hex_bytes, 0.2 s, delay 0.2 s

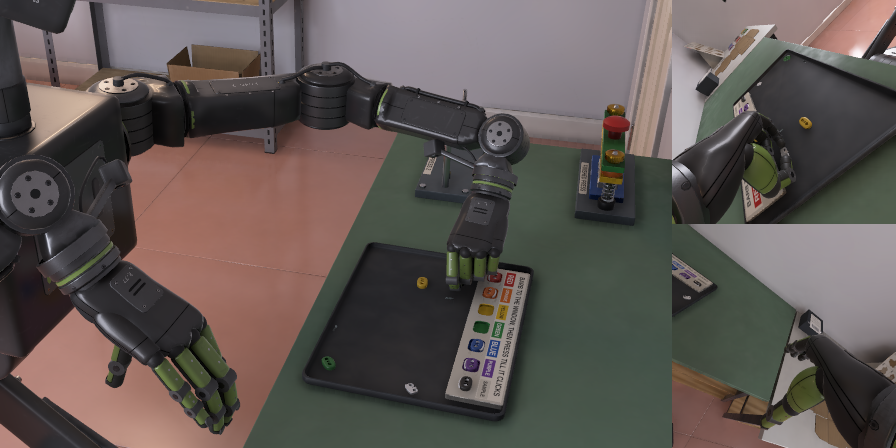R -152 577 657, 0 100 0, 94 0 -33, 96, tips 15 -12 123, 21 106 124, 4 106 125, -13 107 122, -28 104 102. L 189 785 1127, -1 100 -3, 42 3 91, 5, tips 18 -32 107, 18 -60 108, 7 -43 65, -10 -41 57, -21 -41 52. Base. Camera 789, 0 52 86, 100 0 0

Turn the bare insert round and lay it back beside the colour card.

8008008008008008000008008008008008008008008008008008008008008008007E57FE7FE80580C78BFFF800800800800800800800800800800800800800800800800800800
